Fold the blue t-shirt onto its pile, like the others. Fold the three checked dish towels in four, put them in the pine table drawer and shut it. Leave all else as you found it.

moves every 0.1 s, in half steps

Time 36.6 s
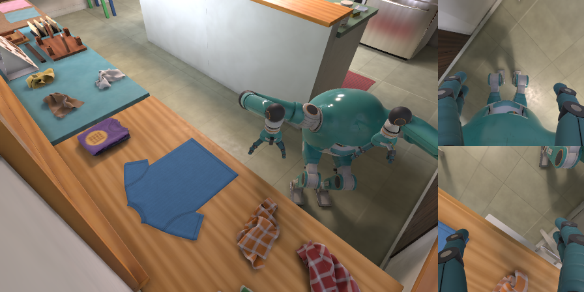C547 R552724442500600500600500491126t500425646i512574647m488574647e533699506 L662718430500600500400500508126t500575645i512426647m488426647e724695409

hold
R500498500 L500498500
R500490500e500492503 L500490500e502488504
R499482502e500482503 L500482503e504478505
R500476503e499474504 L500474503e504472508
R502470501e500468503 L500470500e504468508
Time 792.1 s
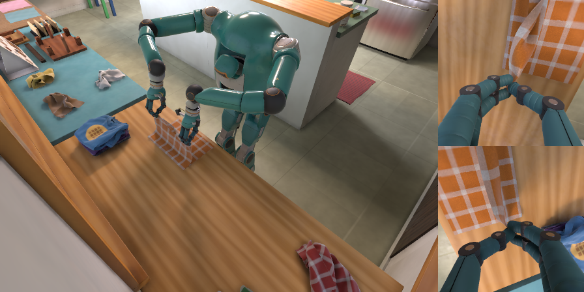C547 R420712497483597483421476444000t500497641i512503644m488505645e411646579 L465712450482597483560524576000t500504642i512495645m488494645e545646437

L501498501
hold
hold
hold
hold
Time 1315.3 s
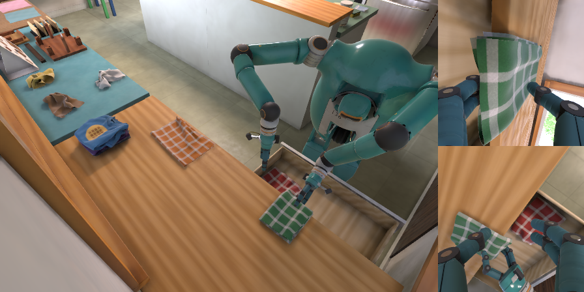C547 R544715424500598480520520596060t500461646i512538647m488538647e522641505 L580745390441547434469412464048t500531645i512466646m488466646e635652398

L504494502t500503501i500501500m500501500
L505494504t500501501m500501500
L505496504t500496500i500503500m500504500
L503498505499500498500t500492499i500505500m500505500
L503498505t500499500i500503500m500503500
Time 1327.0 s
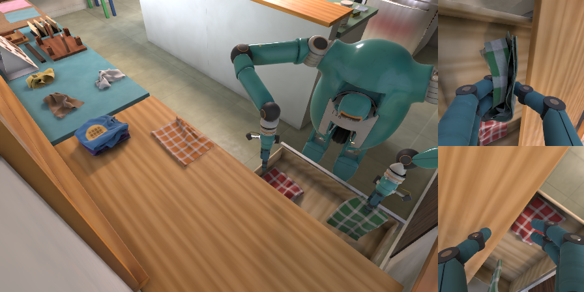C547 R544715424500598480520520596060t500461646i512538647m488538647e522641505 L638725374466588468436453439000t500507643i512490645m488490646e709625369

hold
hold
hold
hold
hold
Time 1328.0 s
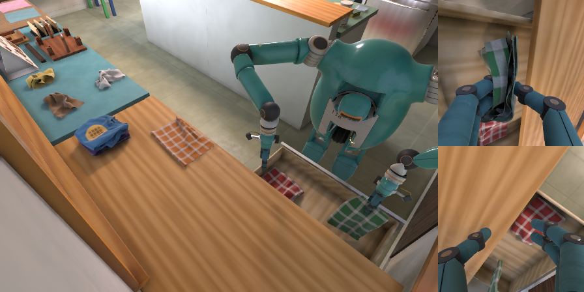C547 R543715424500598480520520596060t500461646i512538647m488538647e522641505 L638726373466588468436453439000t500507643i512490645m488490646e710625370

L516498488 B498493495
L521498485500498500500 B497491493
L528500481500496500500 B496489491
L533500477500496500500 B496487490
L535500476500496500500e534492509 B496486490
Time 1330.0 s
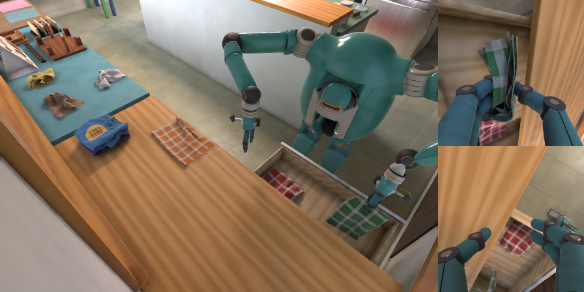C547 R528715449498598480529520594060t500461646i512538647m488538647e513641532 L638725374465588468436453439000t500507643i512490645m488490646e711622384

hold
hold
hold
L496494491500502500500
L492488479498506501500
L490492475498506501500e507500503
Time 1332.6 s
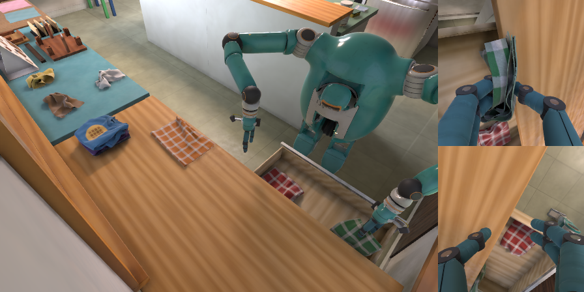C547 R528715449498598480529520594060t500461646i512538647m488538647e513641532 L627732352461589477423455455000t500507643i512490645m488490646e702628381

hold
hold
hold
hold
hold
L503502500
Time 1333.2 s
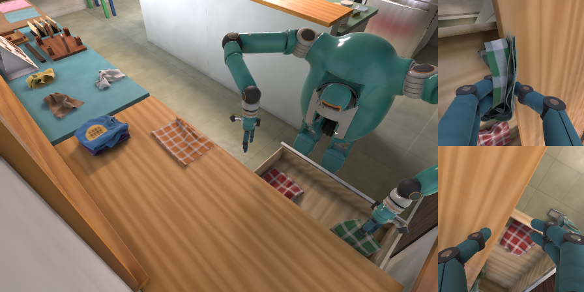C547 R528715449498598480529520594060t500461646i512538647m488538647e513641532 L627732352461589477423455455000t500507643i512490645m488490646e702628381

hold
hold
hold
hold
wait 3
L500502500
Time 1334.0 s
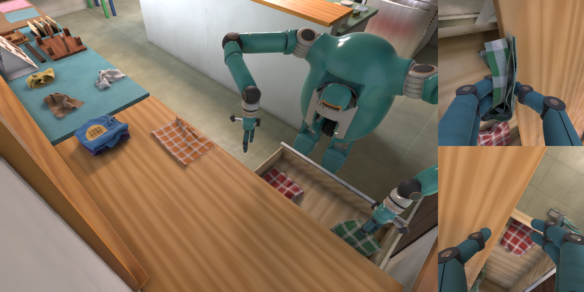C547 R528715449498598480529520594060t500461646i512538647m488538647e513641532 L628732352461589477423455455000t500507643i512490645m488490646e702628381

L504506505
L510510510502500499500
L514512512
L512512513500498497500
L512514513
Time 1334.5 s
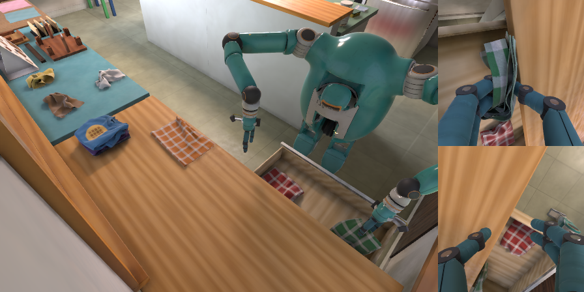C547 R528715449498598480529520594060t500461646i512538647m488538647e513641532 L630735355463590477423456454000t500507643i512490645m488490646e704630381

L511512512
L512514513502498499500
L512514513e500504500
L512516513502498499500
L509516513
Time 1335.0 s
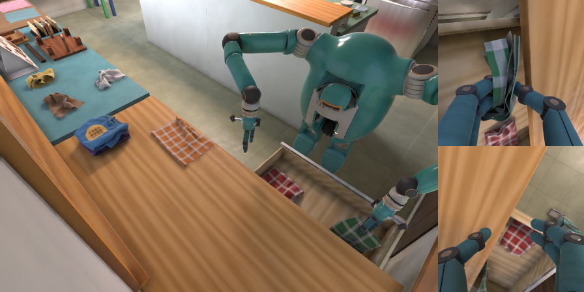C547 R527715449498598480529520594060t500461646i512538647m488538647e513641532 L633739359464590477423457452000t500507643i512490645m488490646e705632381

L511516512502498499500
L511514512
L512516513502498499500
L512518513502496499500
L511518512
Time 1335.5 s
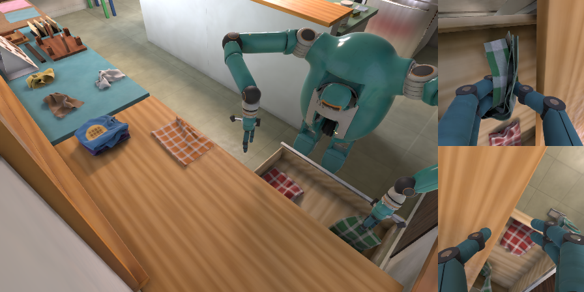C547 R528715449498598480529520594060t500461646i512538647m488538647e513641532 L637743362465591477424459450000t500507643i512490645m488490646e707635381

L511516512499498498500
L512516513500498497500
L512518513
L509518513503498498500
L511518515504496495500
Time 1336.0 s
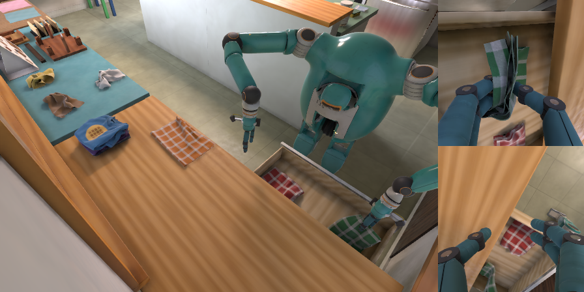C547 R528715449498598480529520594060t500461646i512538647m488538647e513641532 L640748365468592478424461448000t500507643i512490645m488490646e708639381

L512518513504498495500
L512518513504498495500
L512518513504496495500e490504497
L512518513504496495500
L511518512504498495500
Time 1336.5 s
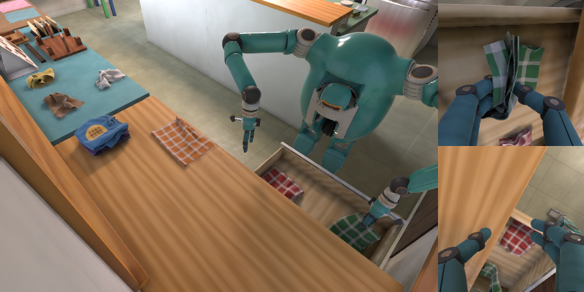C547 R528715449498598480529520594060t500461646i512538647m488538647e513641532 L643752369472594480424466445000t500507643i512490645m488490646e707640380

L512520513504498495500
L512518513504498495500
L511516512504498495500
L511518512504498492500
L511518512506496491500
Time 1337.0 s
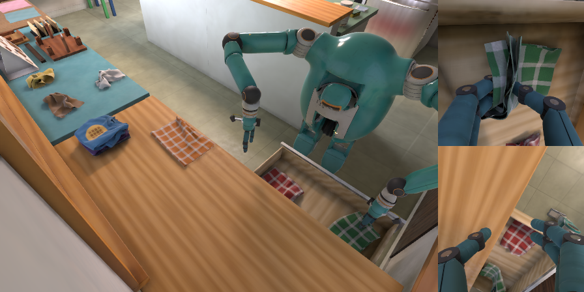C547 R528715449498598480529520594060t500461646i512538647m488538647e513641532 L646758373479596484423473442000t500507643i512490645m488490646e705643380

L511518512507496493500
L513516511507498493500
L513516511506498491500
L510516510506498491500
L511518512507498493500
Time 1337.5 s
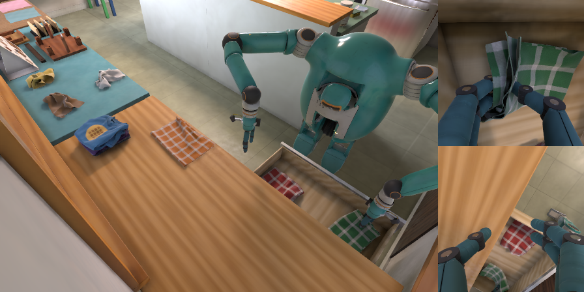C547 R528715449498598480529520594060t500461646i512538647m488538647e513641532 L650763376486598489423483438000t500506643i512490645m488489646e701645379

L510516510507498493500e480502497
Le483500497
L501502502
hold
hold
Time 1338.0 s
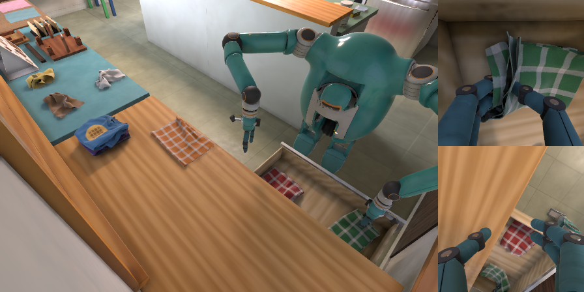C547 R528715449498598480529520594060t500461646i512538647m488538647e513641532 L651765377489599491423486437000t500506643i512490645m488489646e699645379

hold
hold
L501498502
hold
L501498502
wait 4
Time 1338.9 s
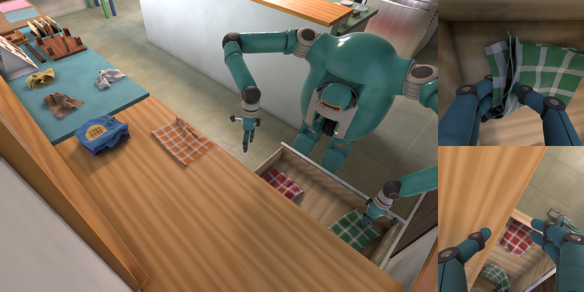C547 R528715449498598480529520594060t500461646i512538647m488538647e513641532 L651764378489599491423486437000t500506643i512490645m488489646e699645379

L499504498497500502500
L498506497495498506500
L498508497493498507500
L498508497493498507500
L498508497494498509500
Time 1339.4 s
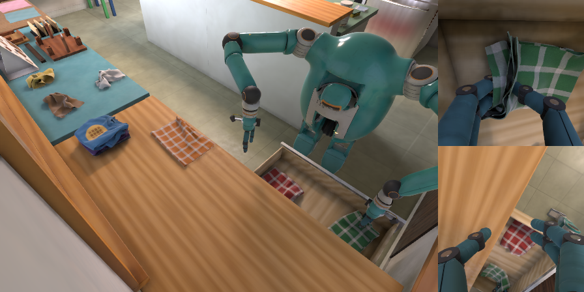C547 R528715449498598480529520594060t500461646i512538647m488538647e514641532 L650766377484598487425479437000t500506643i512490645m488489646e702648379

L496508495494498509500
L499510496493500507500
L498510494493500507500
L496508495493498507500
L496508495493498507500
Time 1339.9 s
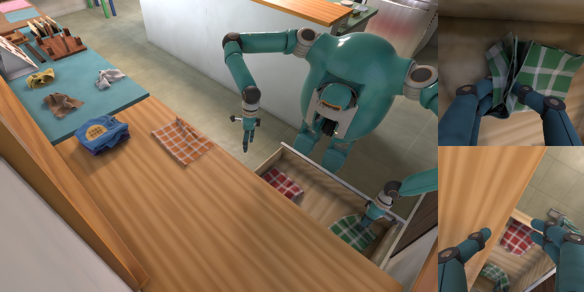C547 R528715449498598480529520594060t500461646i512538647m488538647e513641532 L650768375477595480427470438000t500507643i512490645m488489646e707652381

L496508495494498509500
L498508494494500509500
L496508495493500507500
L495508494493498507500
L494508495493498507500
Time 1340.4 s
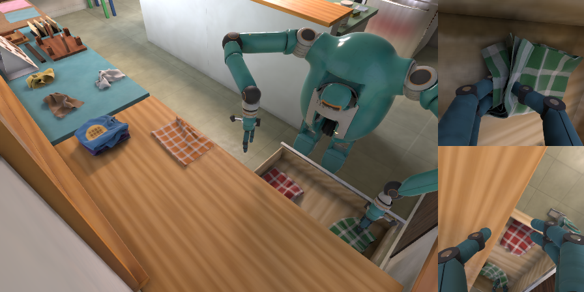C547 R528715449498598480529520594060t500461646i512538647m488538647e513641532 L648770373471592474431461439000t500507643i512490645m488489646e711657383

L494508495493500507500
L492510496494500509500e531536519
L494508495494500509500e546546529
L501506494e532532521
hold
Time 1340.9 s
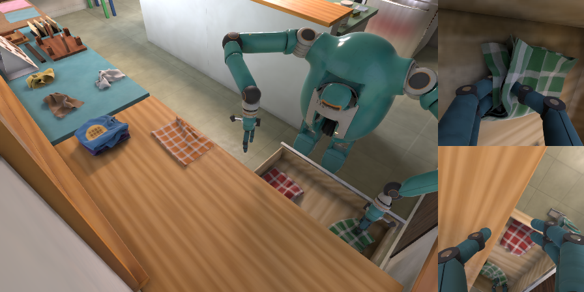C547 R528715449498598480529520594060t500461646i512538647m488538647e514641532 L647771372465589470433454442000t500507643i512490645m488490646e718665387

hold
hold
hold
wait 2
L504502502500498500500
L509502506500496497500e509506506
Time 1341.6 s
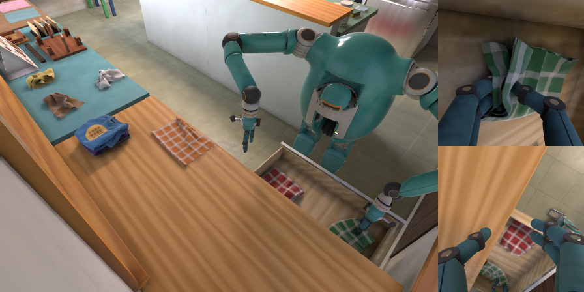C547 R528715449498598480529520594060t500461646i512538647m488538647e513641532 L647771372465588469434453441000t500507643i512490645m488490646e718665388

L510504507502496496500e510508507
L509502509503496498500e509506506
L507502507
L504502505502498499500t500479488i500518492m500520490
L501500502500498497500t500483491i500515494m500517492
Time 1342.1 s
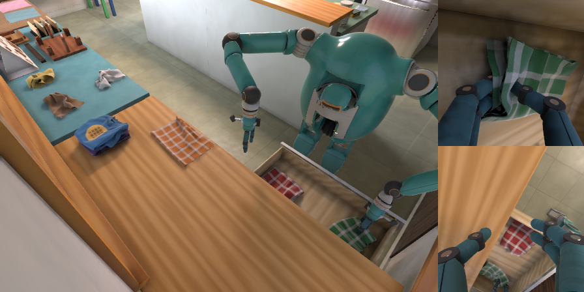C547 R528715449498598480529520594060t500461646i512538647m488538647e513641532 L649771373467589469435455439000t500507643i512490645m488490646e721666389

Lt500484492i500513494m500515493
L499500498t500489495i500510496m500512495
L496500498t500500499i500501499m500503498
L495498496t500508502i500496501m500497500
L495498496t500510502i500494501m500495500
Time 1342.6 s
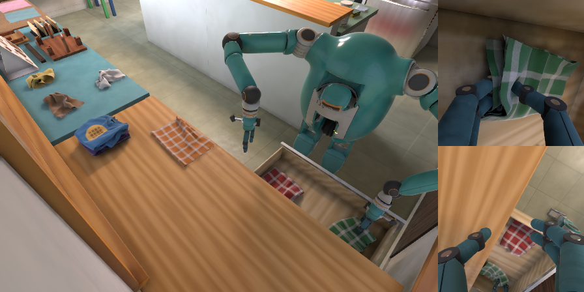C547 R528715449498598480529520594060t500461646i512538647m488538647e513641532 L649771373468590469435456438002t500509644i512489646m488490646e720666388

L496498495t500511502i500493501m500492501
L496498495t500506501m500495501
L496498495t500504500i500496500m500496500
L496498498t500503500i500496500m500496500
L497498500t500503500m500496500
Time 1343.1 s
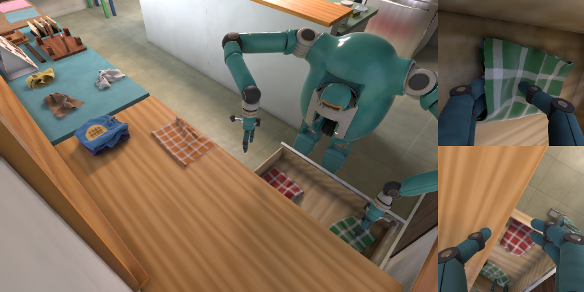C547 R528715449498598480529520594060t500461646i512538647m488538647e513641532 L648770372468590469435456438021t500520645i512481647m488482647e719666388

L497498500
hold
Lt500501500i500499500m500499500
L501500502503500498500
L504500502506500495500t500501500i500499500m500499500
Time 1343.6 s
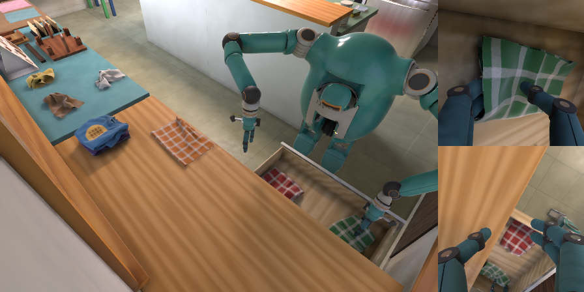C547 R528715449498598480529520594060t500461646i512538647m488538647e513641532 L648770372469591471434458438026t500522645i512479647m488479647e719666388

L506500505507500493500i500499500
L509502509509500491500t500501500i500499500m500499500
L509500509509500491500i500499500
L510500507507500493500t500501500i500499500m500499500
L509500509507500493500
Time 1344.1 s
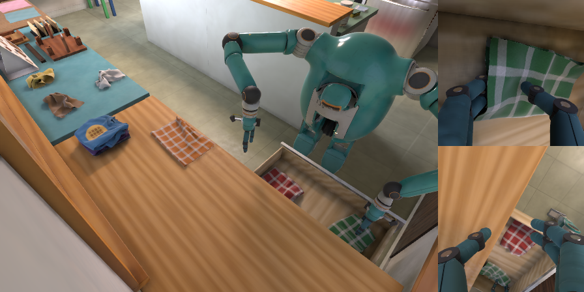C547 R528715449498598480529520594060t500461646i512538647m488538647e513641532 L650770374476594477432467435029t500524646i512478647m488478647e717663386

L507500507507500493500
L504494502505500494500
L503490500504500495500
L501480502502500496500
L501472502502500496500
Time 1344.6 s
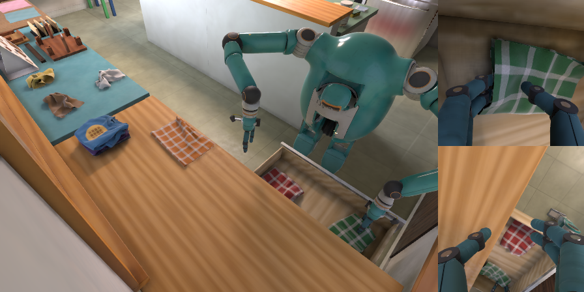C547 R528715449498598480529520594060t500461646i512538647m488538647e513641532 L651768375480596481430473434029t500524646i512477647m488477647e715660385

L503468500505500496500
L501468502505500496500e499468496
L502466503
L501464509502500496500
L501462512504500495500
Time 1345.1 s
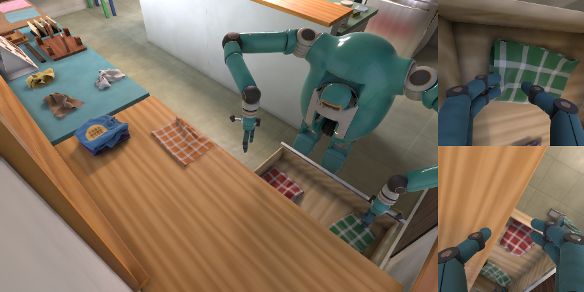C547 R528715449498598480529520594060t500461646i512538647m488538647e514641532 L652759376484597484429477433029t500524646i512477647m488477647e716652384

L497458512505500496500t500502500i500498500m500498500
L488454514503500498500
L480452517t500503500i500497500m500497500
L466450522503500498500
L459448525t500503500i500497500m500497500
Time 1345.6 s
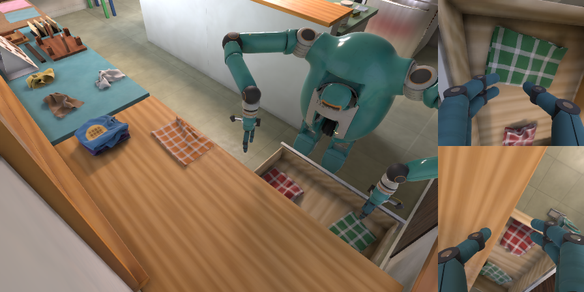C547 R528715449498598480529520594060t500461646i512538647m488538647e514641532 L646745381486598487429481432035t500527646i512474647m488474647e716646384

L451448528502500496500e466484487
L449452532502500496500t500503500i500497500m500497500e459488485
L448456530e458492486
L448460530502500499500t500502500i500498500m500498500
L446462532502500499500
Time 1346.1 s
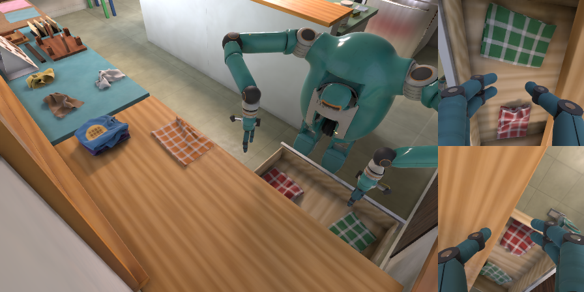C547 R528715449498598480529520594060t500461646i512538647m488538647e514641532 L632732390488599488429483432042t500530646i512471647m488471647e706644380

L445464533t500502500i500498500m500498500
L440464533502500499500
L436466534t500502500i500497500m500498500
L434470535502500499500
L433472536503500498500t500502500m500498500e420496496
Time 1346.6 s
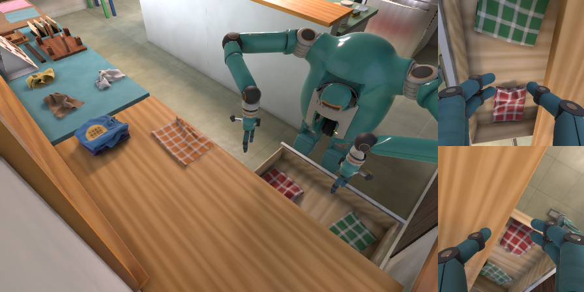C547 R528715449498598480529520594060t500461646i512538647m488538647e514641532 L615723399489599489428485432047t500533646i512468647m488469647e689645378

L427474536
L430476536
L456484524500500500500
L486496508
hold
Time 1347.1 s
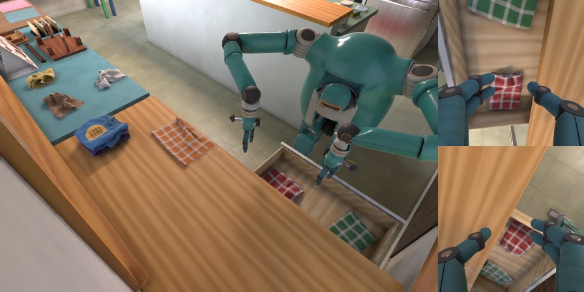C547 R527715449498598480529520594060t500461646i512538647m488538647e513641532 L603719405490599490428486432049t500534646i512468647m488468647e674644378

hold
hold
hold
L499500498
L498500497
hold
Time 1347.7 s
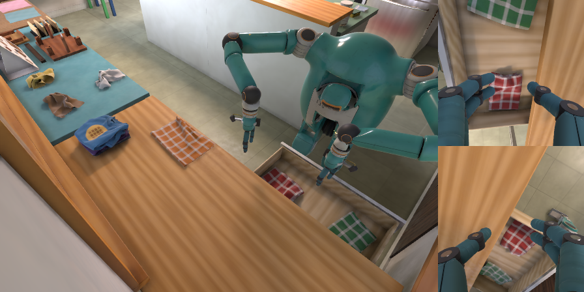C547 R528715449498598480529520594060t500461646i512538647m488538647e513641532 L603719404490599490428486432049t500534646i512468647m488468647e674644378

hold
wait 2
B500498500
B499495501
B499492501
B499489501
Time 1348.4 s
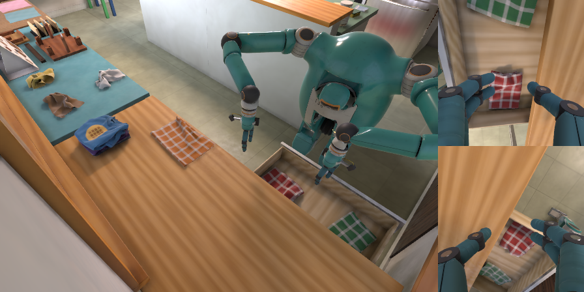C547 R526715451498598480528520594060t500461646i512538647m488538647e512641533 L602719406490599490429486432049t500534646i512468647m488468647e673644379

B498486501
B498483502
B498481502
B497478502
B497476503
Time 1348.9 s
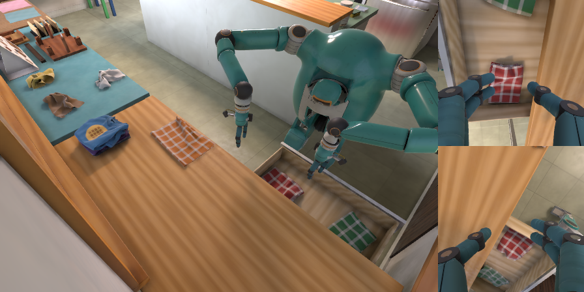C547 R519715457498598480528520594060t500461646i512538647m488538647e505641539 L596719414490599490429486431049t500534646i512468647m488468647e667644387

B497474503
B497472503
B496470503
B496468504
B496466504
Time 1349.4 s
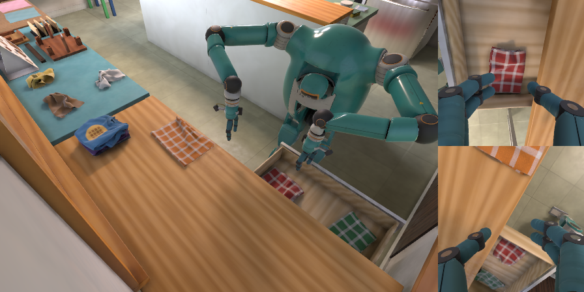C547 R509715468498598480527520594060t500461646i512538647m488538647e494641549 L586719425490599490430486430049t500534646i512468647m488468647e658644399

B496465504
B496464504
B496463504
B495462504
B495461504
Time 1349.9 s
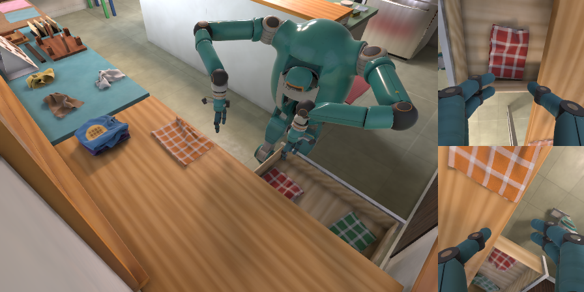C547 R496715481499598480525520595060t500461646i512538647m488538647e480641561 L573719439490599490431486429049t500534646i512468647m488468647e646644414

B495460504
B496460505
B496460505
B495461504
B495461504
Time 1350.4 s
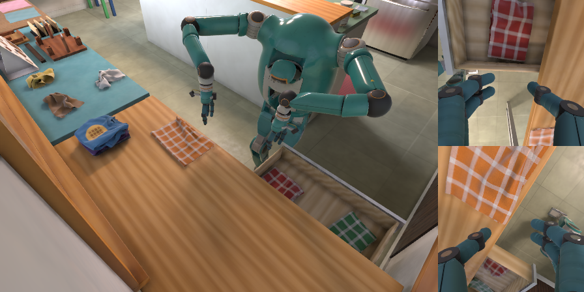C547 R481715494499598480524520595060t500461646i512538647m488538647e464641575 L559719454490599490432486428049t500534646i512468647m488468647e632644430

B495462504
B496462504
B496463504
B496464504
B496466504
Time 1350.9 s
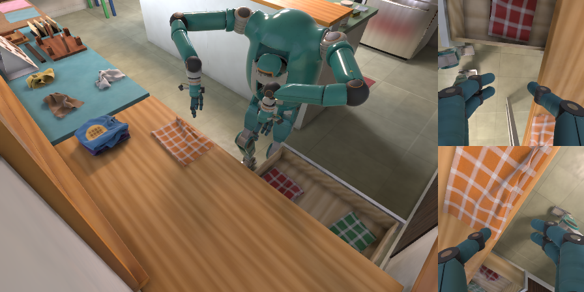C547 R467715507499598480522520595060t500461646i512538647m488538647e449641587 L546719468490599489433486427049t500534646i512468647m488468647e619644445

B496467504
B496469504
B496471503
B497473503
B497475503
